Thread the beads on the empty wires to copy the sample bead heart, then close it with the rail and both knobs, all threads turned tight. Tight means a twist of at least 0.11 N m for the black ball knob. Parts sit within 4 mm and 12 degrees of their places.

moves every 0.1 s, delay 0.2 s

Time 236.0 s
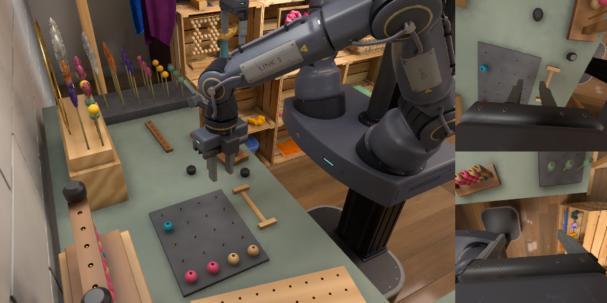C537 R505594526500600500456500590110e580514530 L497631393500600500581500558034e561531376

L497515448
L497515448
L497515448
L497515448
L497512456
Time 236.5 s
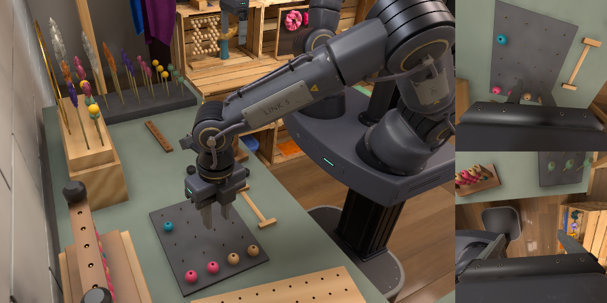C537 R505594526500600500456500590110e580514530 L495640366500600500581499558034e561539365

L498509468
L500504483
L501501494
hold
hold
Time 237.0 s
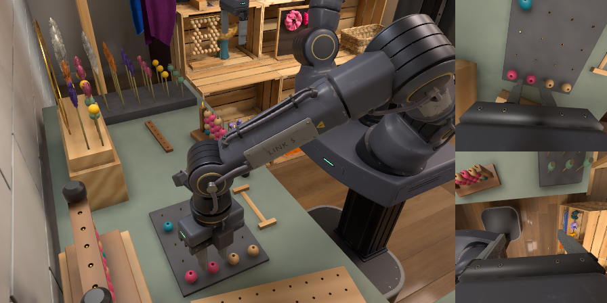C537 R505594526500600500456500590110e581514530 L494644352500600500581500558034e561545359

hold
hold
L500499501
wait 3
L501507501
L501515501
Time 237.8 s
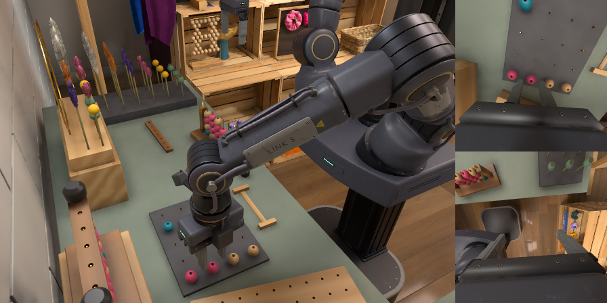C537 R505594526500600500456500590110e581514530 L493644352500600500581500558034e560545359

L501518500
L501516500
L501509500
hold
L501500501
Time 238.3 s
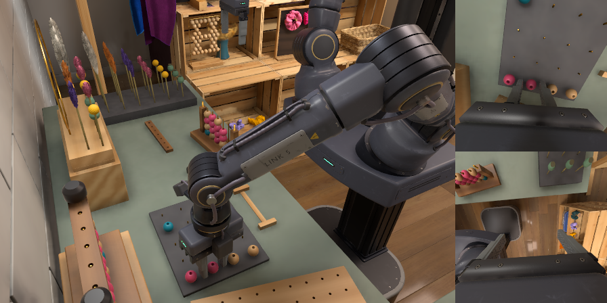C537 R505594526500600500456500590110e581514530 L494651352500600500581500558034e558548359

L501500501500500500485
hold
hold
hold
hold
hold
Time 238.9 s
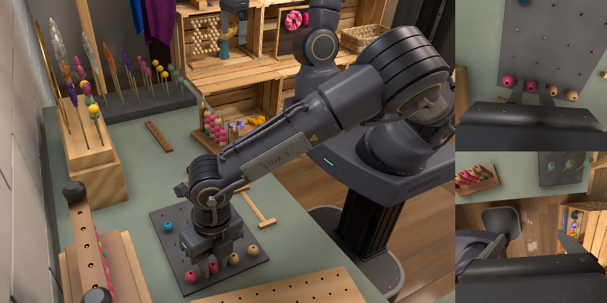C537 R505594526500600500456500590110e581514530 L494652352500600500581500558022e558548359

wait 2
L501483500500500500493
L501468504
L501462520
L502469538500500500504
L502476552
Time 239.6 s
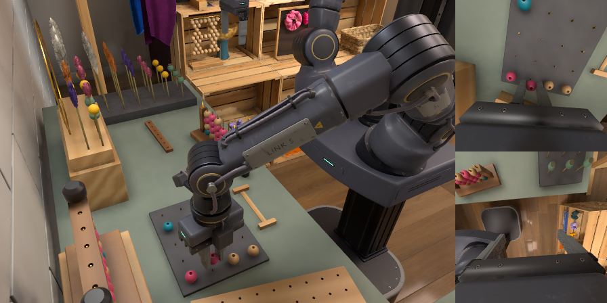C537 R505594526500600500456500590110e581514530 L494642355500600500581500559021e561543361

L503483556e501483519
L504486558e499486519
L504487556
L503486558
L503487556
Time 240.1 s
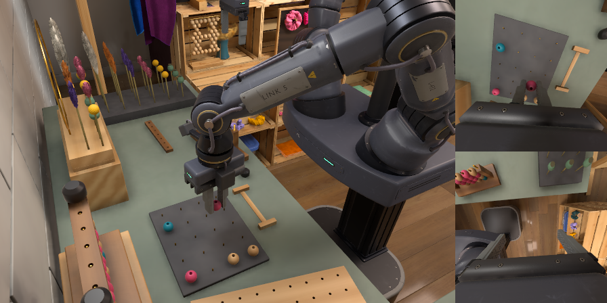C537 R505594526500600500456500590110e580514530 L495632383500600500581500559021e561534372

L504487558
L504487558
L504486558
L503487557
L503488556
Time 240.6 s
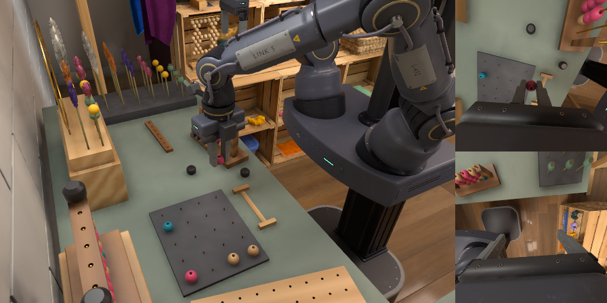C537 R505594526500600500456500590110e580514530 L496626413500600500581500559021e558529385

L503489557
L504491558
L504494556
L503497548
L503499538
